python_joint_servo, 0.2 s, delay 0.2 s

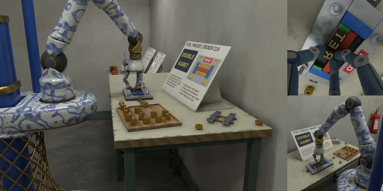R joints 5 22 27 119 -11 41 25, 432 129 41, 0 4 -100, 100 5 0, 14, tips 0 -30 146, 6 3 146, -8 3 146. Torso joints 507. Base. Camera 291 -1189 359, 13 96 -26, 99 -14 -2
arm.servo_j([0.095, 0.386, 0.471, 2.069, -0.198, 0.722, 0.441])
arm.gripper.move(0.014)
arm.move_thumb(0.000, -0.030, 0.146)
arm.move_index(0.006, 0.003, 0.146)
arm.move_middle(-0.008, 0.003, 0.146)
torso.move(0.507)
base.move(0.000, 0.000, 0.000)

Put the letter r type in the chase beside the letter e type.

arm.servo_j([0.087, 0.390, 0.471, 2.064, -0.200, 0.723, 0.449])
arm.gripper.move(0.000)
arm.move_thumb(0.000, -0.021, 0.143)
arm.move_index(0.004, -0.003, 0.144)
arm.move_middle(-0.006, -0.002, 0.144)
